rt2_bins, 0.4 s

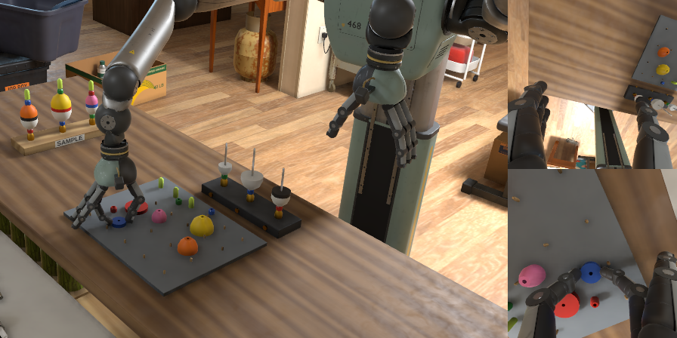R 653 -323 28, 8 11 -99, 82 -57 0, 27, tips 0 -26 146, 23 95 136, 0 19 146, -23 93 137. L 527 190 346, 0 0 -100, 0 -100 0, 126, tips 0 76 145, 23 -74 147, 0 -74 147, -23 -74 147. Base. Camera 1559 603 844, -75 -47 -46, -57 82 8

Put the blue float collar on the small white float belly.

0 128 128 140 128 128 128 231 128 128 128 128 127 129 128 128 128 128 128 128 128 128 128 128 128 128 0 128 128 128 128 128 128 128 128 128 128 128 128 128 128 128
